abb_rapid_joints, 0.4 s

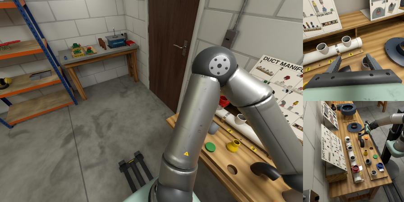R joints 46 33 -88 138 116 46 68, -169 -440 152, -21 -76 -62, -96 27 0, 78. Torso joints 456. Base. Camera 3 106 647, 62 -39 -68, -54 -84 0
MoveAbsJ [45.6,32.8,-88.4,138.3,116.2,45.8,68.3], vmax, fine, tool0;
g_MoveTo 77.9;
Set_torso [455.7];
Set_base [0.0,0.0,0.0];

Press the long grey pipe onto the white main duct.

MoveAbsJ [64.9,35.2,-79.1,136.4,116.1,56.2,60.6], vmax, fine, tool0;
Set_base [0.1,0.0,0.0];
